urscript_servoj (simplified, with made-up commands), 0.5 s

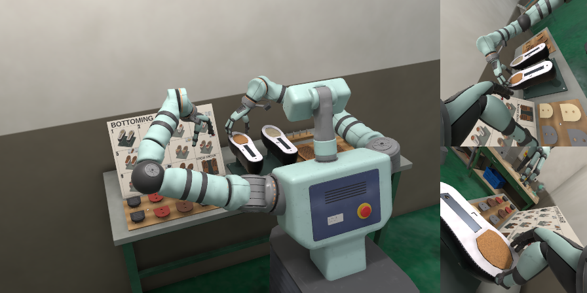R joints 108 27 -54 67 -106 91 127, 569 101 163, 0 0 -100, 0 100 0, 54, tips 13 4 104, 18 72 106, 3 70 105. L joints 67 110 -18 115 -74 87 139, 435 286 249, 0 0 -100, -58 82 0, 81, tips 13 10 103, 18 -89 104, 3 -90 105. Torso joints 118. Base. Camera -711 601 913, 82 -27 -51, -33 -94 -4
right: servoj([1.8913, 0.4659, -0.9402, 1.1685, -1.8515, 1.5803, 2.2109])
right: rq_move(84)
right: set_thumb([0.013, 0.004, 0.104])
right: set_index([0.018, 0.072, 0.106])
right: set_middle([0.003, 0.070, 0.105])
left: servoj([1.1715, 1.9140, -0.3088, 2.0010, -1.2951, 1.5190, 2.4179])
left: rq_move(0)
left: set_thumb([0.013, 0.010, 0.103])
left: set_index([0.018, -0.089, 0.104])
left: set_middle([0.003, -0.090, 0.105])
set_torso([0.118])
set_base([0.000, 0.000, 0.0000])

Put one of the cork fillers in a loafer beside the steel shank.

right: servoj([1.9016, 0.4543, -0.9424, 1.1521, -1.8514, 1.5813, 2.2088])
right: rq_move(75)
right: set_thumb([0.012, 0.005, 0.104])
right: set_index([0.018, 0.074, 0.106])
right: set_middle([0.003, 0.074, 0.105])
left: servoj([1.1693, 1.9167, -0.3098, 2.0002, -1.2914, 1.5161, 2.4153])
set_base([0.000, 0.000, 0.0002])
